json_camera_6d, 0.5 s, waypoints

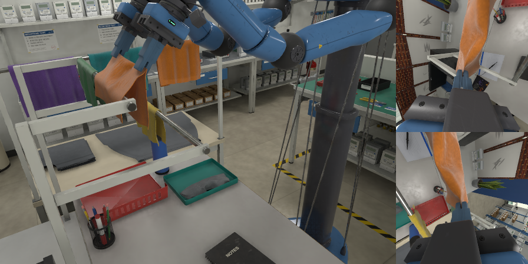R -214 -208 763, -49 87 8, -70 -34 -62, 3. L -120 -141 619, -49 87 8, 70 35 62, 3. Base. Camera 834, -5 -89 -45
{"right": {"position": [-0.214, -0.208, 0.763], "rotation": [0.512, 0.360, -0.780, -0.705, -0.343, -0.621], "gripper": 0.003}, "left": {"position": [-0.120, -0.141, 0.619], "rotation": [-0.513, -0.362, 0.778, 0.702, 0.345, 0.624], "gripper": 0.003}, "base": [0.000, 0.000, 0.000]}

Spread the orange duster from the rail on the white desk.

{"right": {"position": [-0.184, -0.222, 0.777], "rotation": [0.508, 0.362, -0.782, -0.684, -0.382, -0.621], "gripper": 0.000}, "left": {"position": [-0.090, -0.156, 0.633], "rotation": [-0.513, -0.365, 0.777, 0.675, 0.389, 0.628], "gripper": 0.000}, "base": [0.000, 0.000, 0.000]}
